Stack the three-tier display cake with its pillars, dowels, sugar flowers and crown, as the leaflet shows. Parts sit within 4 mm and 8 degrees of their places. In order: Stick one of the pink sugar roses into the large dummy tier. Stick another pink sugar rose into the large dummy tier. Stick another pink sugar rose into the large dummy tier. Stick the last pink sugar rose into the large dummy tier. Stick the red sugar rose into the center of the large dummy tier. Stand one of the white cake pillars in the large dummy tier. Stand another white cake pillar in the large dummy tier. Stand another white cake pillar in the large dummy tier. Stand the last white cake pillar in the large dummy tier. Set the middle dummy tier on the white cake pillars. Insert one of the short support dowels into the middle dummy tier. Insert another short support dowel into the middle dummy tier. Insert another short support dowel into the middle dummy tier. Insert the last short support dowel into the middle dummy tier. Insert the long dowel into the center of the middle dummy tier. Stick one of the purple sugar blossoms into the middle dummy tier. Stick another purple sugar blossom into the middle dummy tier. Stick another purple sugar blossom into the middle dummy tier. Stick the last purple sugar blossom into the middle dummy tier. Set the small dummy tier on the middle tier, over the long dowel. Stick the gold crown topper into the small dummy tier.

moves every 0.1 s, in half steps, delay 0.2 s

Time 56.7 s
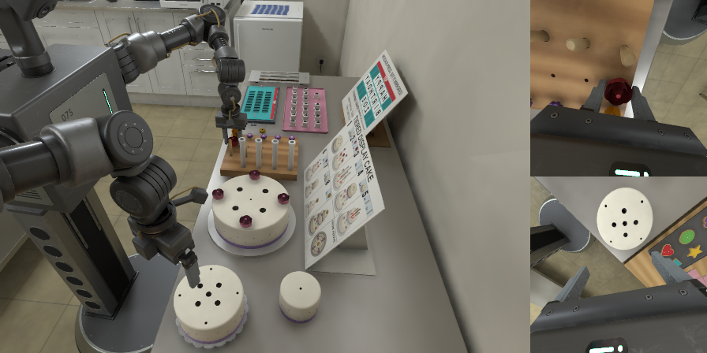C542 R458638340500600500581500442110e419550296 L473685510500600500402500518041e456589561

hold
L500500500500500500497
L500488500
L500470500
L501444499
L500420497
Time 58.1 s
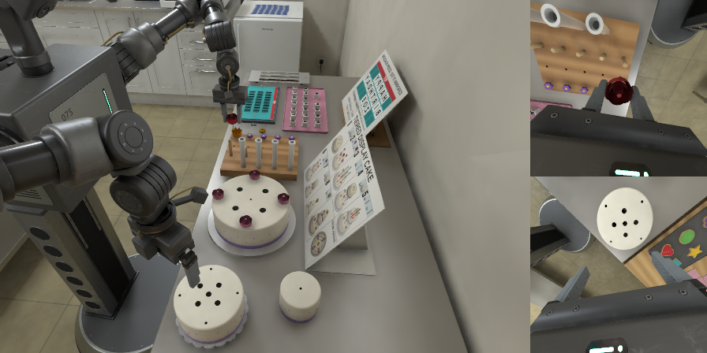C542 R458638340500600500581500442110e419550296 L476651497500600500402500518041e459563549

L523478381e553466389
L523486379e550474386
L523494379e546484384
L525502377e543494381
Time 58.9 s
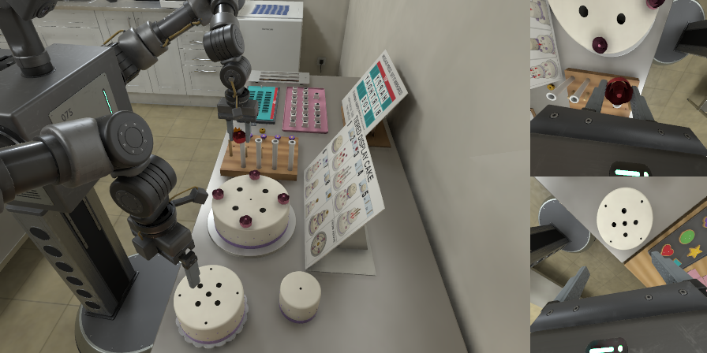C542 R458638340500600500581500442110e419550296 L486645452500600500402500518041e477555506

L525536386
L523542390
L519548411
L513548439
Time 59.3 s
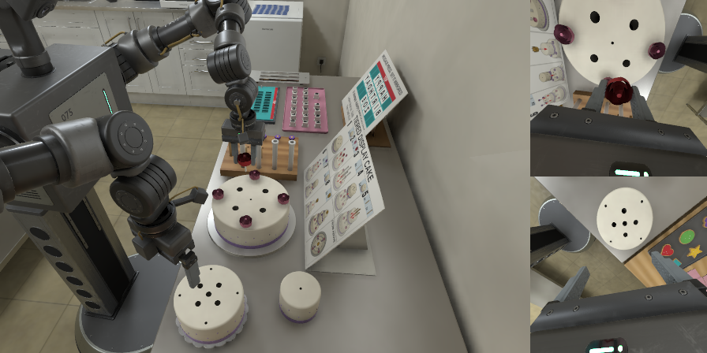C542 R458638340500600500581500442110e419550296 L490651430499600500402499518041e481560484

L507538470
L504520490
hold
hold
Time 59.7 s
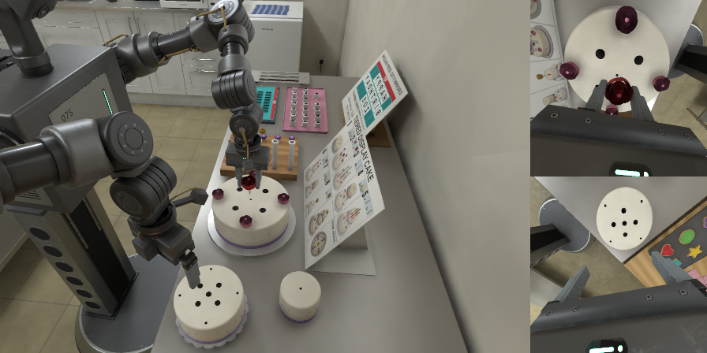C542 R458638340500600500581500442110e419550296 L493659419499600500402499518041e482566475

L499500501
L499502501e497494497
L499510501
L500518503
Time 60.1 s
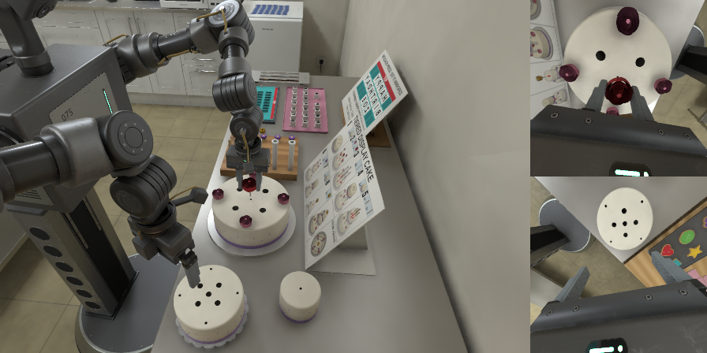C542 R458638340500600500581500442110e419550296 L493659419500600500402500518041e482566475

L501520501
L501522501
L500528500
L500534500
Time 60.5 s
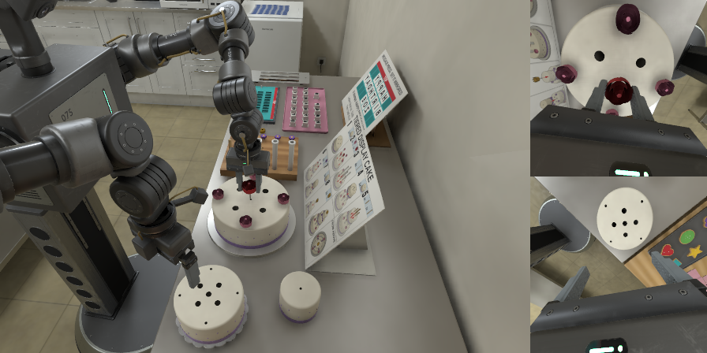C542 R458638340500600500581500442110e419550296 L493662419500600500402500518041e483568475

L500538500
L500536500
L500524500
hold
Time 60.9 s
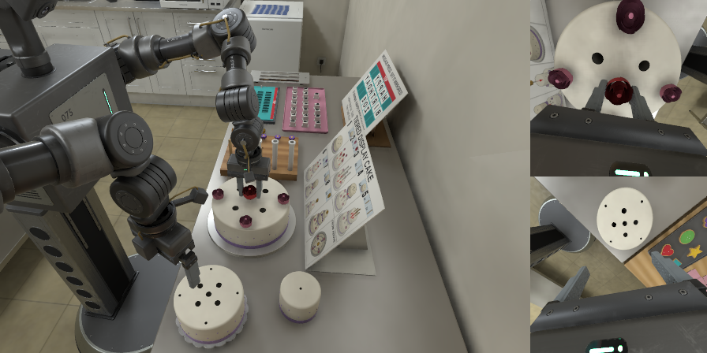C542 R458638340500600500581500442110e419550296 L493669419500600500402500518041e484573474

hold
L499502499500500500509
hold
hold
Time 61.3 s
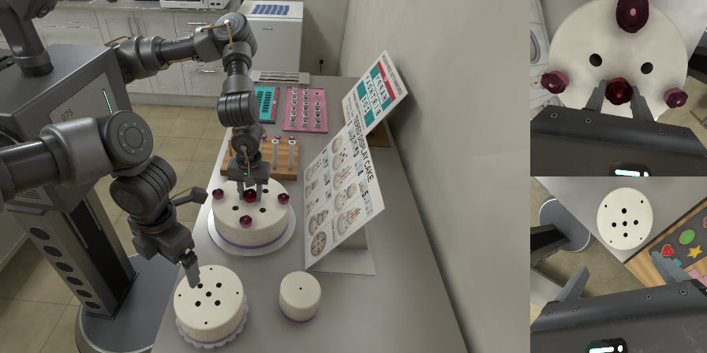C542 R458638340500600500581500442110e419550296 L493670419500600500402500518041e484574474

hold
L500496503
L500478503
L499458501
L500438500
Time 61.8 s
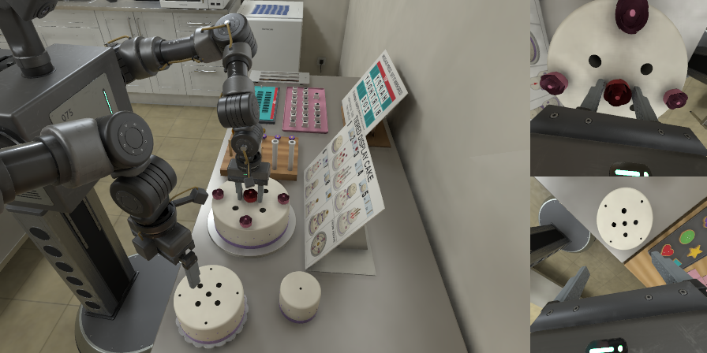C542 R458638340500600500581500442110e419550296 L493671419500600500402500518050e484573474

L500430508
L504430535e487446541
L508436568e488446571
L512448600
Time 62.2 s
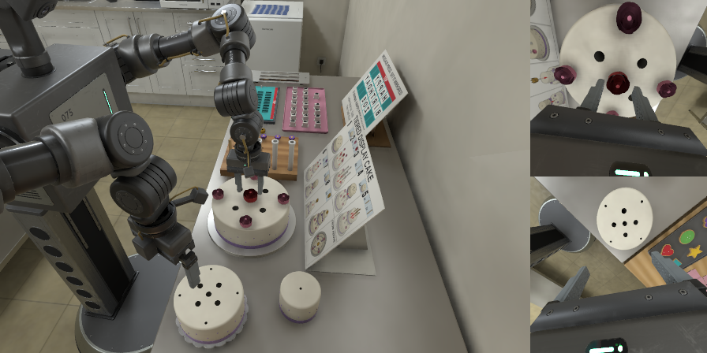C542 R458638340500600500581500442110e419550296 L493658421500600500402500518050e482565478

L512462617
L515474626
L513482627
L515488626e478490614
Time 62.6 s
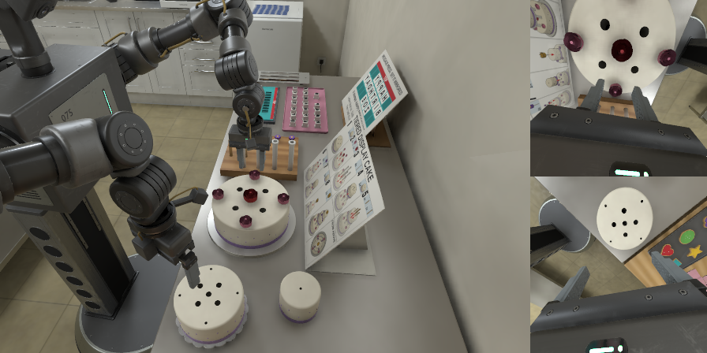C542 R458638340500600500581500442110e419550296 L495650438500600499402500518050e480559498

L513498627e474496610
L513510625e473506603
L512522615e474516593
L509532586e484524566
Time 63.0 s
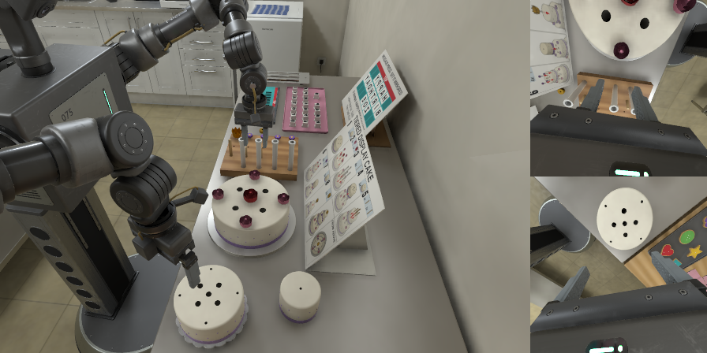C542 R458638340500600500581500442110e419550296 L497649462500600499402500518050e475558519

L507536552
L504528521
hold
L500502500
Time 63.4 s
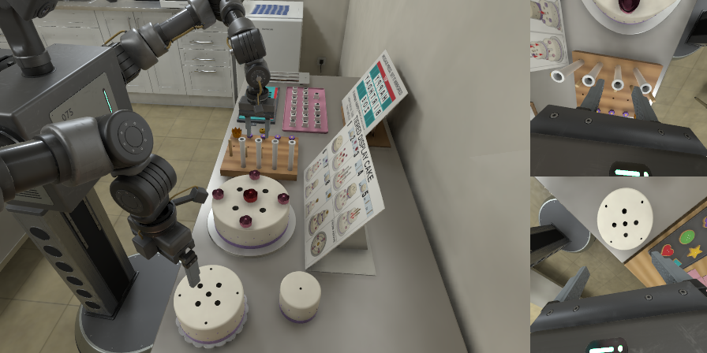C542 R458638340500600500581500442110e419550296 L499654477500600499402500518050e473563528

hold
hold
hold
L499518499500500500486
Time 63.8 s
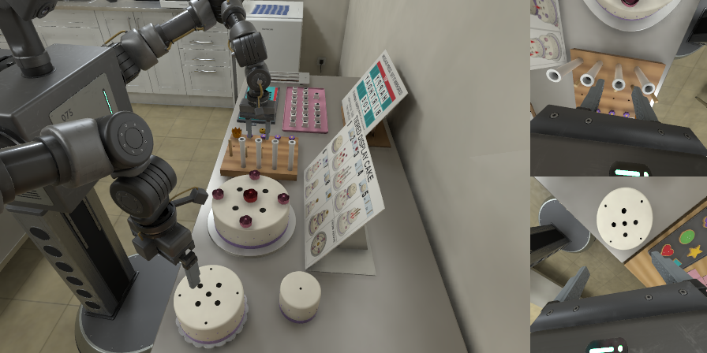C542 R458638340500600500581500442110e419550296 L499655477500600500402500518050e473563528

L499536499
L499548499
L500546500
L500530500
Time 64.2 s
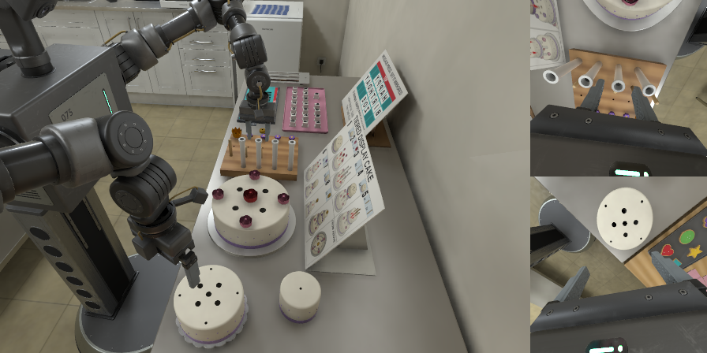C542 R458638340500600500581500442110e419550296 L498659477500600500402500518040e475566528

hold
hold
hold
hold
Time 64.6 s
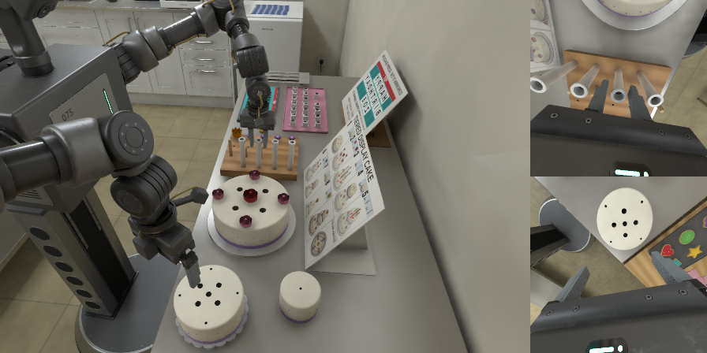C542 R458638340500600500581500442110e419550296 L499664477500600500402500518036e476569528

hold
L500500500500500500497
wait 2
L500500500500500500497
hold
